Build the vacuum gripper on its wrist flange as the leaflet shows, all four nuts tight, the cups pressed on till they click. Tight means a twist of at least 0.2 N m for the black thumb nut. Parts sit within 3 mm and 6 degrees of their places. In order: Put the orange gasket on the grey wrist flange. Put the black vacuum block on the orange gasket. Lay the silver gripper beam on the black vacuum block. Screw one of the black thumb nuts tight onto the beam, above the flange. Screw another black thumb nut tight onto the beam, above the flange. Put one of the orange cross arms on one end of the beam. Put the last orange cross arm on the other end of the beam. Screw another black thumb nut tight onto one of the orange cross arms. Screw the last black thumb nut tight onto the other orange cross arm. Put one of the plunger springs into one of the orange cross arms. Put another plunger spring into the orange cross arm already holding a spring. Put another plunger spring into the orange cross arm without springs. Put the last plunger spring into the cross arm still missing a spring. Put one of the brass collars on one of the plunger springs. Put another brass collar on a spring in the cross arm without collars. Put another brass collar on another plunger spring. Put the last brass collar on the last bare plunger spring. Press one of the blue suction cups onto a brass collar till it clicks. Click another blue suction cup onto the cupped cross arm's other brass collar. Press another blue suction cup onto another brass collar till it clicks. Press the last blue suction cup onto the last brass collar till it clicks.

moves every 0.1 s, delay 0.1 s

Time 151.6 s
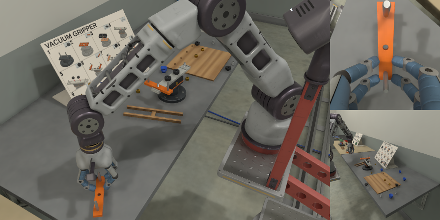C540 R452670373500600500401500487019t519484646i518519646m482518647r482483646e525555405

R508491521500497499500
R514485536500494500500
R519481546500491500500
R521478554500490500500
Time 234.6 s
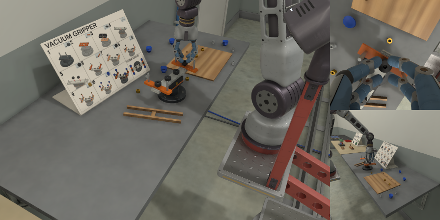C540 R519651515500600500600500503009t518488646i518513646m482513646r482487647e569534456

R500500500500442499500
R500500500500442500500
R500500500500443500500
R500500500500443500500
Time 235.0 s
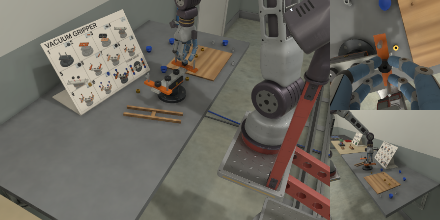C540 R519651515500600500565500576009t518488646i518513647m482513647r482487647e569534456

R500500500499442500500
R500500500500442500500
R500500500500443500500
R500500500500443500500
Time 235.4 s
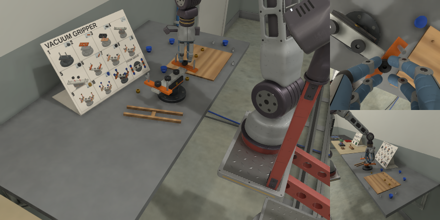C540 R519651515500600500486500599009t518488646i518513647m482512647r482487647e569534456

R500500500500443500500
R500500500500443500500
R500500500500442500500
R500500500500442499500
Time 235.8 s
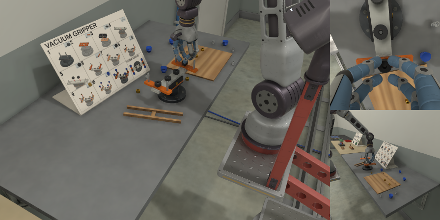C540 R519651515500600500424500565009t518488646i518513647m482512647r482487647e569534456

R500500500500443499500
R500500500500443500500
R500500500500443500500
R500500500500443500500
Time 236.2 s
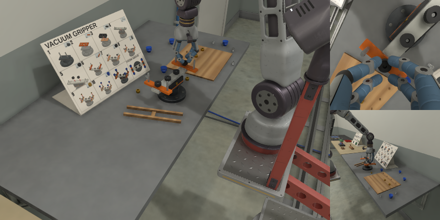C540 R519651515500600500403500476009t518488646i518513647m482512647r482487647e569534456

R500500500500442500500
R500500500500442500500
R500501500500445500500
R500508500500456499500
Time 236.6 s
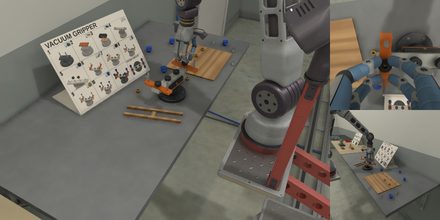C540 R519651515499600500453500412009t518488646i518513647m482512647r482487647e569534456

R500514500500470500500
R500512500500485500500
hold
hold
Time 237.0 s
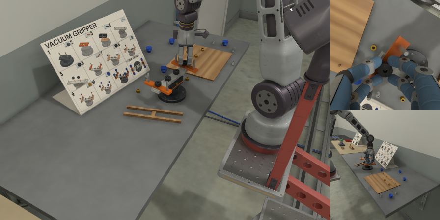C540 R519655515500600500499500400009t518488646i518513647m482512647r482487647e567535458

R500500500500500500500
hold
Rt500501500i500498500m500498500r500502500
Rt500505500i500495500m500495500r500505500
R500500500500502500500m500495500r500505500
R500500500500504500500t500505500i500495500m500494500r500505500
R500500500500510500500t500499500i500494500m500494500r500505500
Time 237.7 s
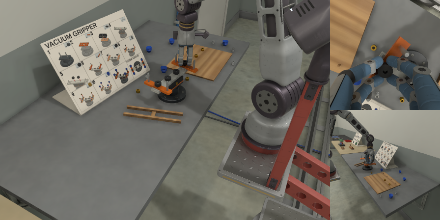C540 R519655515500600500498500400003t518490647i518510647m482510647r482491647e567535458

R500500500500529500500t500504498i500493497m500493497r500507497
R500500500500549500500t500511495i500484492m500485492r500516492
R500500500500558500500t500517492i500479488m500478487r500522488
R500500500500560500500t500516492i500478487m500476486r500522487
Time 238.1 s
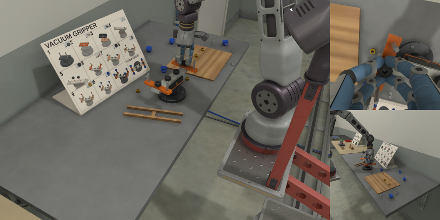C540 R519655515500600500459500409000t518492646i518506646m482507647r482494646e567535458

R500500500500561500500i500479488m500477487
R500499500500561500500
R500499500500561500500
R499499500500561500500r500521488
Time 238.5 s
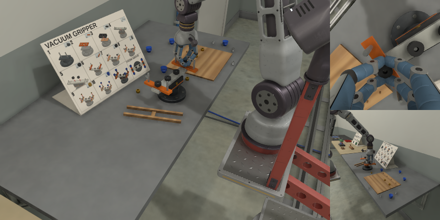C540 R520655515500600500404500474000t518494646i518505646m482506646r482495646e567535458

R499499500500560500500
R500499500500560500500
R500499500501561500500
R500499500501561500500
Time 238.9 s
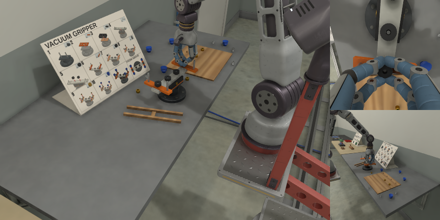C540 R519655515500600500412500548000t518494646i518505646m482506646r482495646e567535458

R500499500500560500500
R500499500500560501500
R500499500500561500500
R500499500500561500500
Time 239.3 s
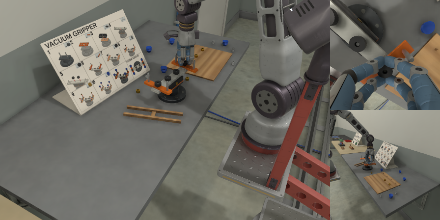C540 R519655515500600500493500600000t518494646i518505646m482506646r482495646e567535458

R500499500500561500500
R500499500501561500500
R500499500500560500500
R500499500500560500500
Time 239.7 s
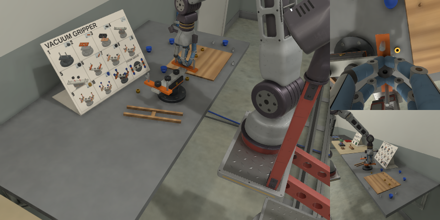C540 R519655515500600500573500568000t518494646i518505646m482506646r482495646e567535458

R500499500500561500500
R500499500500561500500
R500499500500561500500
R500499500500556500500
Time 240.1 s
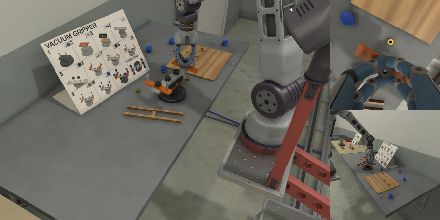C540 R519656515500600500599500487000t518494646i518505646m482506646r482495646e567535458

R500499500500536500500
R500499500500514500500
Rt500512494i500482490m500481490r500518490
Rt500510496i500485493m500484492r500515493
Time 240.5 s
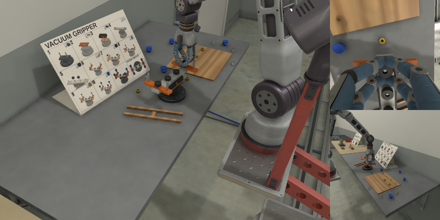C540 R519656515500600500578500438000t518494646i518505646m482506646r482495646e567535458

Ri500486493
R500499500500499500500t500506497i500490495m500489495r500510495
R500498500500497500500t500499499i500499498m500499498r500500498
R500491500500490500500t500494500i500506500m500506500r500494500
R500485500500481500500i500506500m500506500r500494500
